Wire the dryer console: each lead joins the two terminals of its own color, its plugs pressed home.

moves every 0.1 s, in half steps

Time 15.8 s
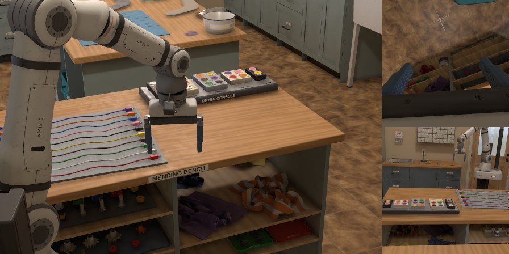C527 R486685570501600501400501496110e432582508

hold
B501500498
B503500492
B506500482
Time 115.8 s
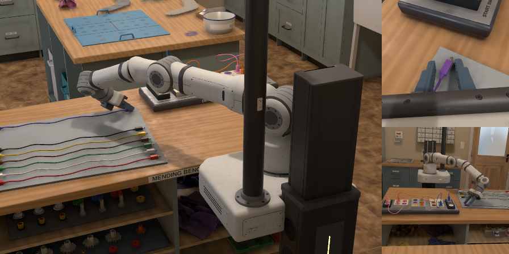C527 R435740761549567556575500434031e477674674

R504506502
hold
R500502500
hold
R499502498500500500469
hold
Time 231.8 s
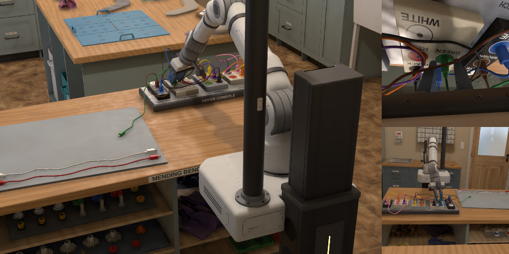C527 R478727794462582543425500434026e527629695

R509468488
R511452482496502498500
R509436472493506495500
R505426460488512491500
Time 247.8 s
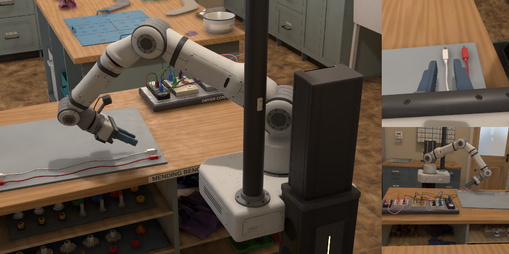C527 R450730672578558525530500405026e470634638

R539528512
R547538514
R545538514
R536534511502500499500
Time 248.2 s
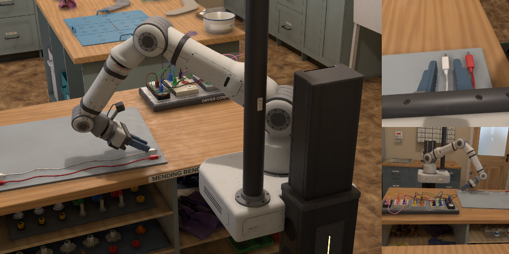C527 R459738675578558525530500405026e471634641

R522524506
R511516503
hold
hold
hold
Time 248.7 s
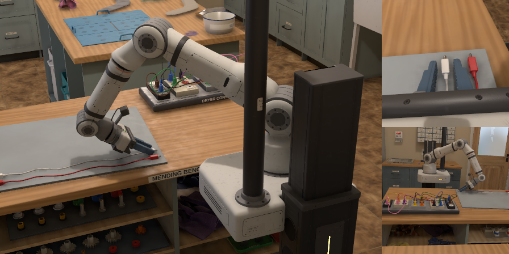C527 R461741676578557525530500405026e471635642

R500500500500500500474
hold
hold
hold
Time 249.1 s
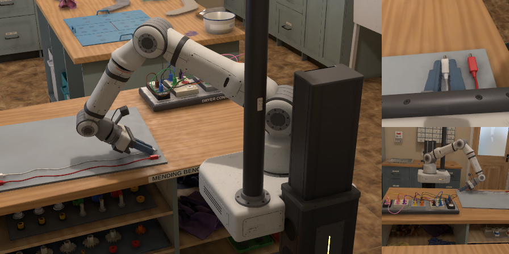C527 R461741676578557525530500405011e471635642

hold
hold
R500496500
R500488500
R505470504499504505500
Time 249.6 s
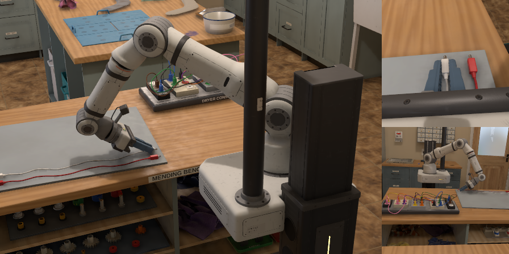C527 R461739676578558525530500405011e471634642

R509450511496510514500
R513430523493520525500
R520412535493528536500
R527400544494534547500
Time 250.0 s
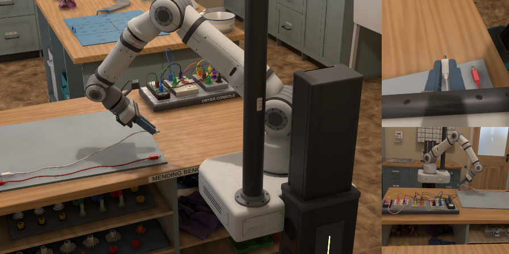C527 R464723682566575510513501401011e484618646

R533396550496540553500
R537404557497540552500
R542420566503536549500
R551442577506532543500
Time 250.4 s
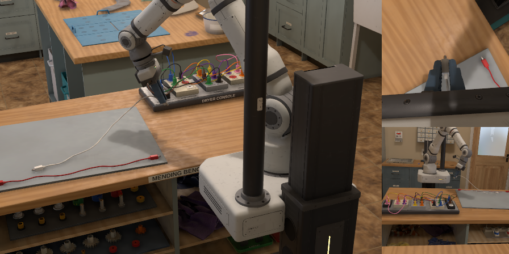C527 R473703695533594495484501401011e511597649

R559462588507528537500
R565482599507524533500
R570492603510522529500
R571496605511522528500
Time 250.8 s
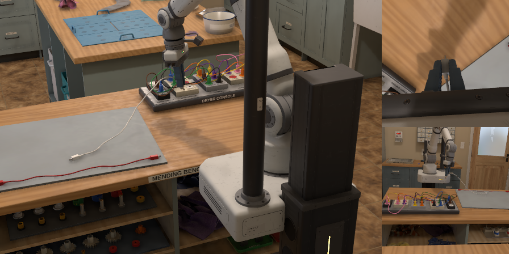C527 R488699717508600497466500406011e527592653

R571496605511522528500
R568498607513522527500
R562500605515522526500
R545504603516522528500
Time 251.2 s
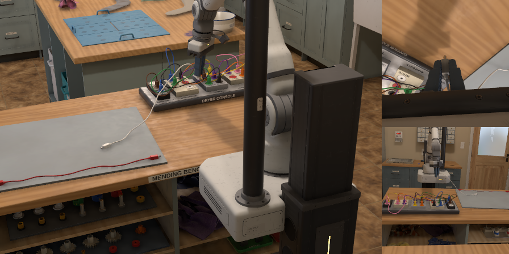C527 R502699740487599507451500413011e537592661

R522508603519524529500
R497516600521526529500
R471520599524528530500
R459520590526528529500
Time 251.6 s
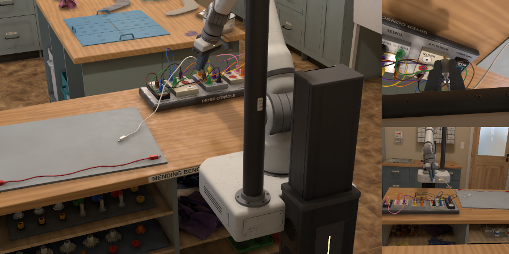C527 R501702762469591527435500424011e540598670

R458520579524524526500
R466516561520518519500
R474510540514512513500
R484506521507508508500
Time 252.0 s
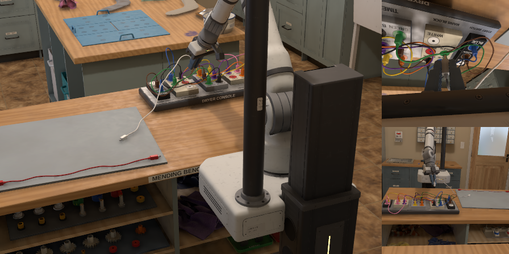C527 R495705774463583542426500433011e538603676

R491502505
R496500500
hold
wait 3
R498500501
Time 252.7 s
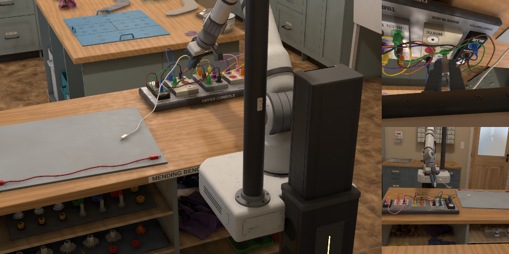C527 R494705775462582543425500434011e538603677

R497504511501500502500
R493510525
R486520545
R483530558
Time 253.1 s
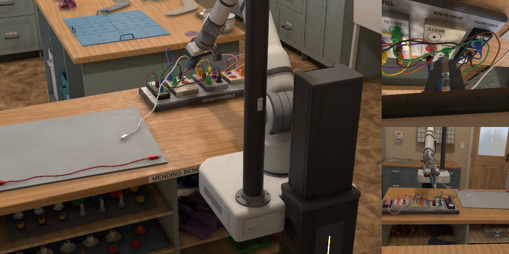C527 R493708780462582543425500434011e537608681

R484536553
R490536535
R496536516
R499538505
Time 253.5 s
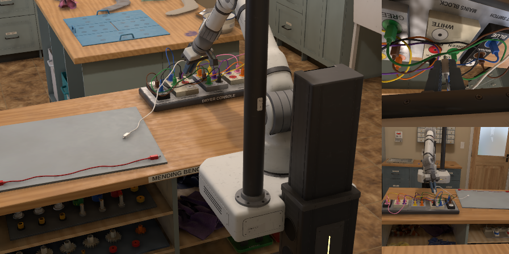C527 R490716788462582543425500434011e535617689

R500532500
R500520500
hold
R502502499
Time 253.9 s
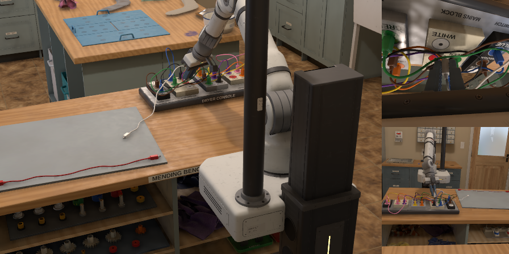C527 R490721789462582543425500434011e534619691

R505500497
R509500495
R511498496
R511500496
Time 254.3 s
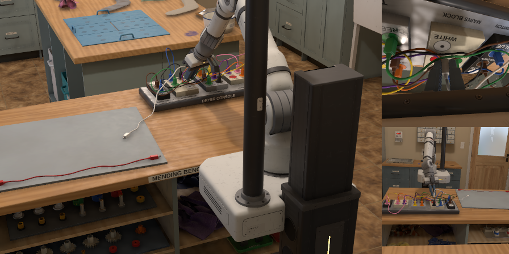C527 R492721788462582543425500434011e535618690

R508508498
R503516498
R502514499
hold
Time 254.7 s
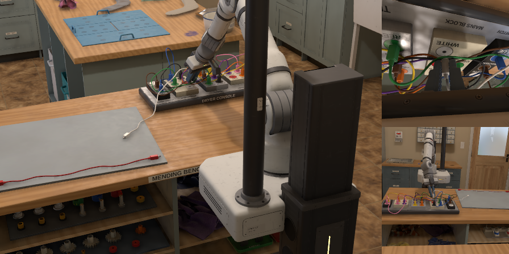C527 R493724788462582543425500434011e535619691

R500498500
hold
hold
R500504500
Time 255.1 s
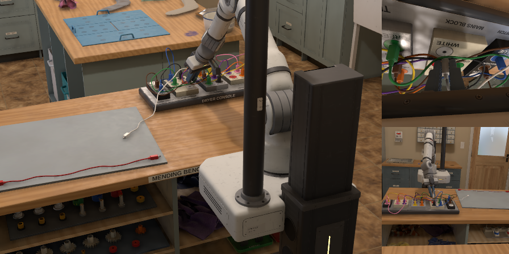C527 R493723788462582543425500434011e535619691

R502508499
R500510500
R500512500
R499514498502500499500
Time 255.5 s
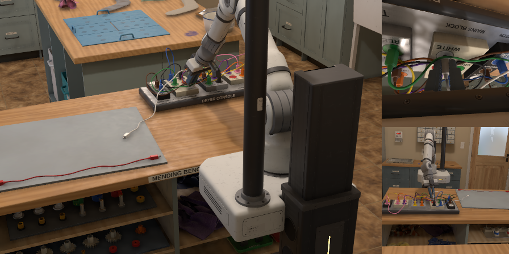C527 R493726788462582543425500434011e535620692

R501518497
R502524499
R498528501
R498532501
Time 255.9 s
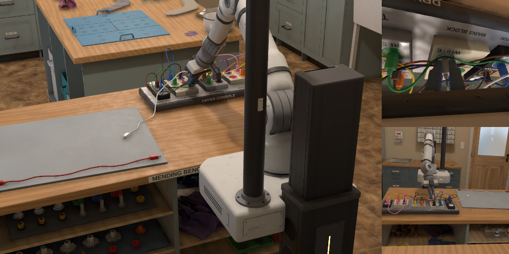C527 R493727787462581544425501434011e535621692

R498534501
hold
hold
R500520500
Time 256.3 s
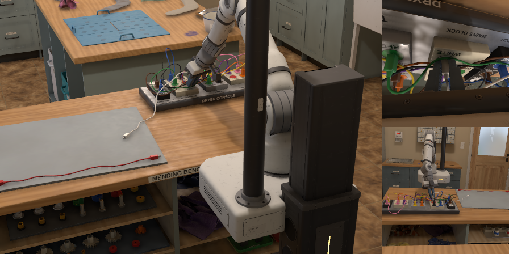C527 R493728787462581545425501434011e535622693

R500512500
R500504500
R500498500
R500496500
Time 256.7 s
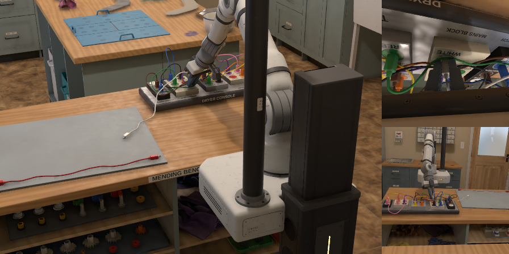C527 R493728787462582544425501434011e535621692

hold
hold
R500496500500500500515
hold
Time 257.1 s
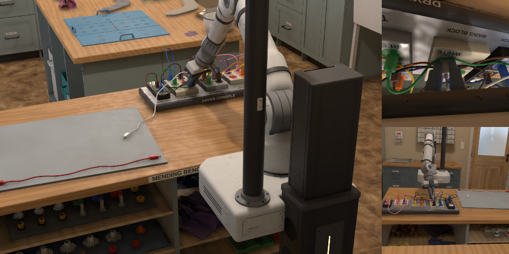C527 R493728788463582543425501434011e534621692

hold
hold
hold
hold
R501498497
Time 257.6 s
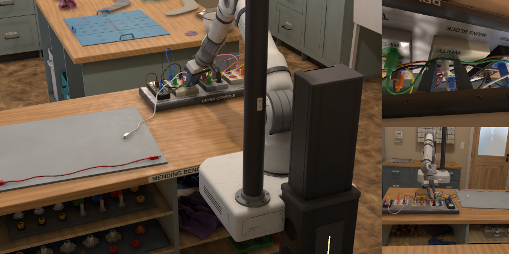C527 R493727788462582543425501434026e535621692

R502492496
R505478493
R510460485499502498500
R508440474495504496500
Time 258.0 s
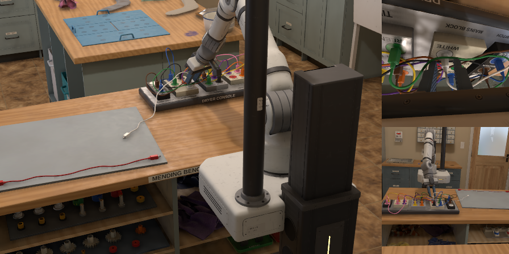C527 R494722786463582543425501434026e535617690

R507426464491508492500
R496428452484514488500
R480438440477520483500
R463454431469526478500
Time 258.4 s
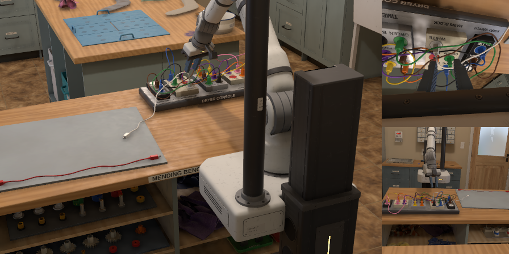C527 R493708776474589537419500442026e534607679

R446472421463534475500
R431486411456540475500
R420496403450542478500
R416502401446542482500
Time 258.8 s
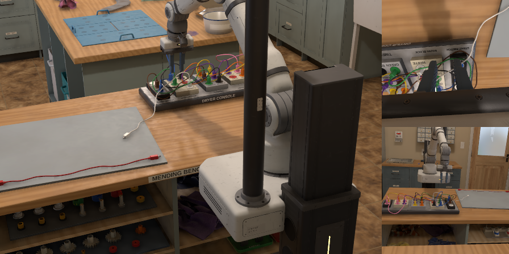C527 R479703757497599511406501467026e522609676

R413502400445540488500
R414504402444540490500
R416508405444540495500
R420518412444540499500
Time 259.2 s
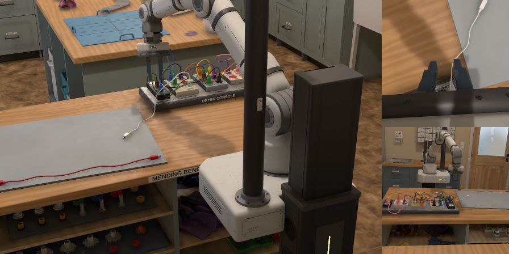C527 R461704736502596471400501497026e510620680

R431534424446538506500
R443554436448538509500
R454572448451536512500
R464580456455534514500
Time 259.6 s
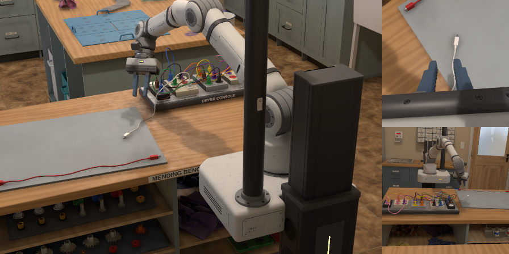C527 R448715722485578439403501524026e506634687

R470576464461530516500
R478562473468526513500
R484542484478518510500
R490524490488510507500
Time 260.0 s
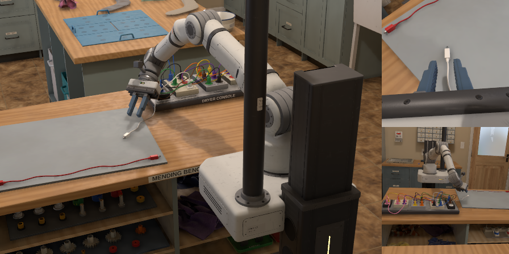C527 R443728716467560427409500542026e506644693

hold
R499502498498502501500
hold
hold
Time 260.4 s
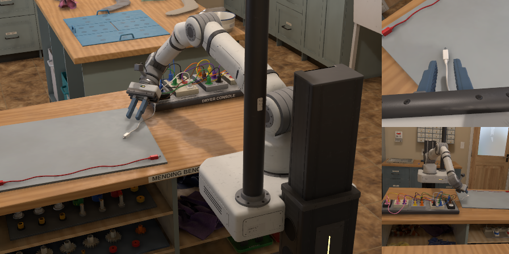C527 R443730716465557426410500544026e506646693

R497508490
R491516480
R483528466
R480536456501502502500
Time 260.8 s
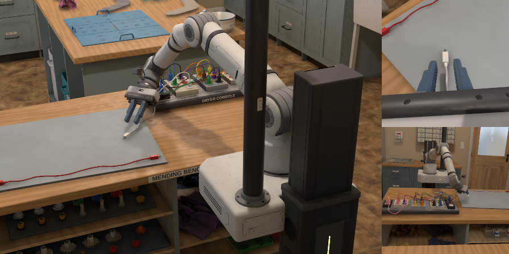C527 R441733711465557426410500543026e504646692

R482536460
R488530470
R492524482
R495514491
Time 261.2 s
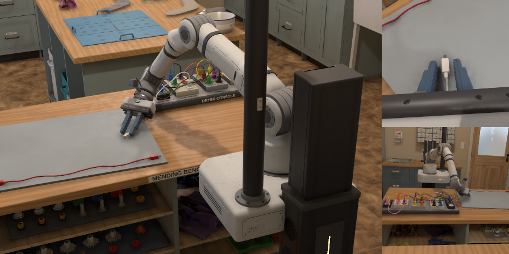C527 R438740705463558427410499544026e501646690

R498506497
hold
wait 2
R502504499500500500474
hold
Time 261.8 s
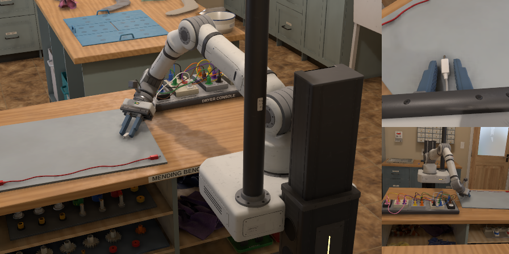C527 R437741704463557427410499544026e501647690

hold
R500504500
hold
hold
R500498500
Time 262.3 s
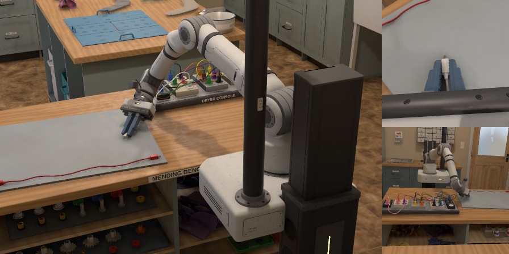C527 R438741704463557427410499544011e501647690

R498488501502498499500
R499468505508494498500
R501446513517488493500
R504424523528478489500
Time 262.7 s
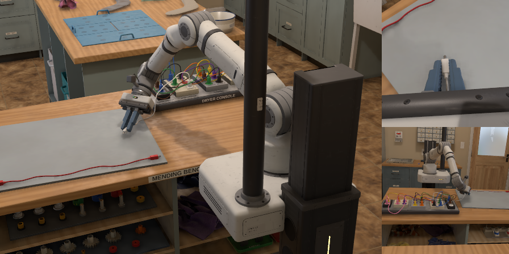C527 R437734706468562429408499540011e501642688

R505406536542466485500
R505396545554458485500
R506392552560454489500
R510402561562454492500
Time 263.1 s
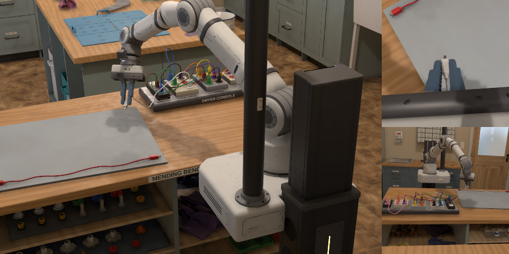C527 R439713715493587452401498512011e500628678

R515420574563454497500
R520446588559456503500
R526470603553460509500
R530486614550462511500
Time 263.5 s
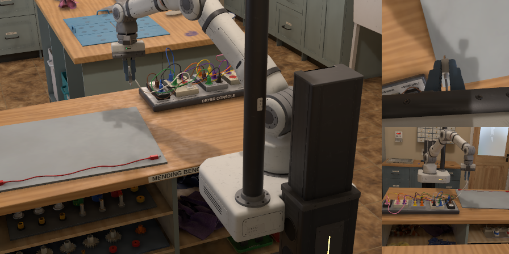C527 R443700733500600493402499479011e503617672

R532494620549462513500
R533498619547464517500
R535502618544464521500
R536508615541466523500
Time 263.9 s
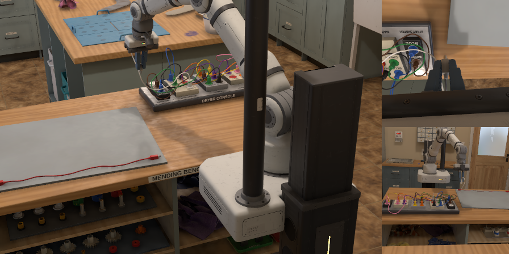C527 R449698759485596526412499452011e511613674

R535516609535470521500
R530522598527476519500
R526528582521482516500
R520526560516488512500
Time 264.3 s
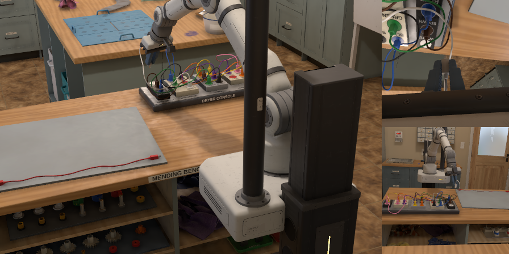C527 R456702780467585540423500436011e518617682

R515520538509492508500
R506508519505496504500
R502504508
hold
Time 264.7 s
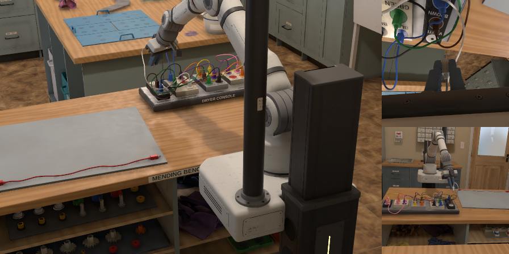C527 R458705786462582543425500433011e519620685

hold
hold
R499506510
R498516524
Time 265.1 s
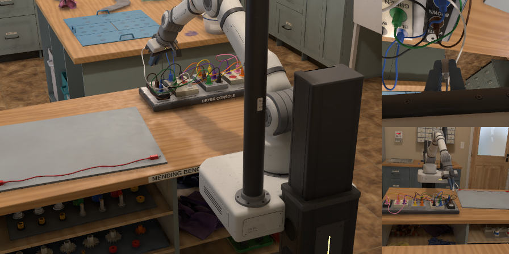C527 R457706787462582543425500434011e519621686

R497532543
R496540553
R495544549501500502500
R496542534
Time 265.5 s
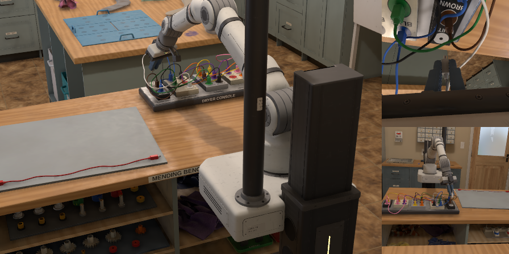C527 R456715798462582543425500433011e517633693

R498542517
R500540504
R500530500
R501520497
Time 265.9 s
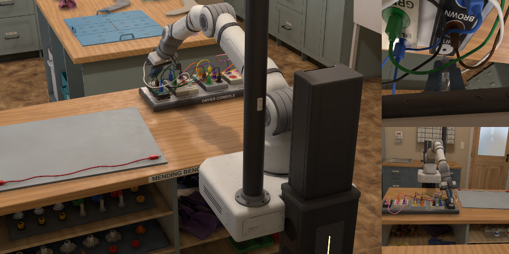C527 R456723799462582543425500434011e517639696

R499512498
R500510500
R500510500
R500512500
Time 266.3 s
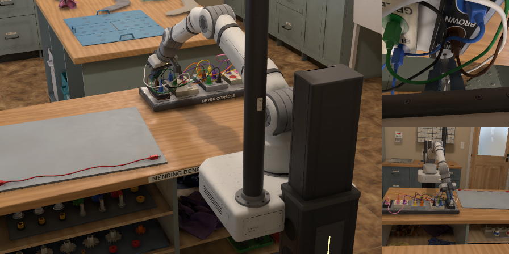C527 R456725799462582543425500434011e516641697

R499516498
R499518498
R499526498
R500534500
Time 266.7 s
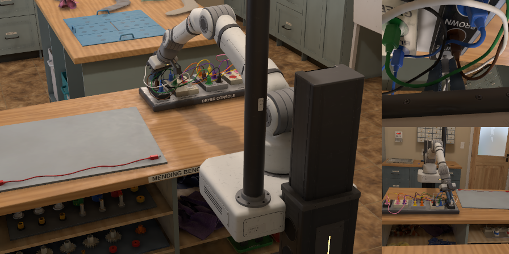C527 R456726799461581545425500434011e516641697

R500540500
R498536501
hold
hold
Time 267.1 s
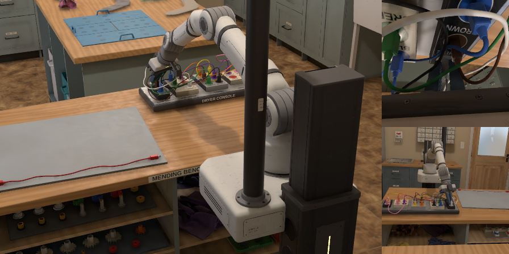C527 R457727799461581544425500434011e516642697

R498520501
R498512501
R498504501
R498498501
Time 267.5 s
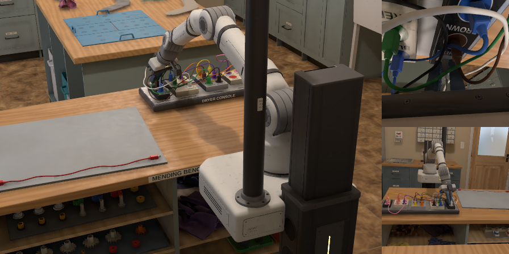C527 R456727799462582543425500434011e516642697

R498496501
hold
hold
R499496498500500500515
hold
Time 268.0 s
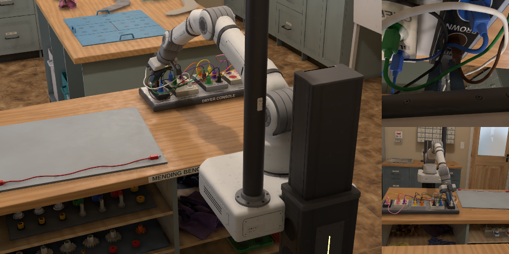C527 R456727799462582543425500434011e516642697

hold
R500498500
hold
hold
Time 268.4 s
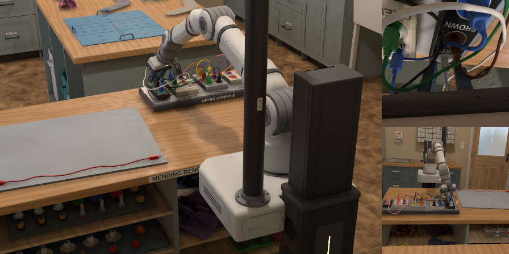C527 R456727799462582543425500434026e516642697

R502496496
R504492495
R507478492
R512460484
